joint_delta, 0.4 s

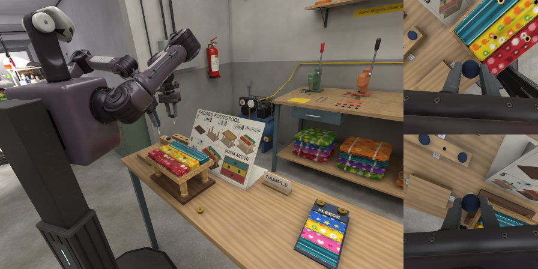R joints 129 33 -122 103 -74 29 -25, 485 -160 261, 0 0 -100, 1 -100 0, 28. L joints 118 -3 -92 103 -70 20 126, 336 -152 270, 5 -19 -98, -96 -26 0, 28. Torso joints 778. Base. Camera -423 -686 589, 85 34 -41, 33 -94 -10

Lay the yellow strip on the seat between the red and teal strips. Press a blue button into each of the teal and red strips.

R502502502505499499504487 L501500502503499499503487 B454488410
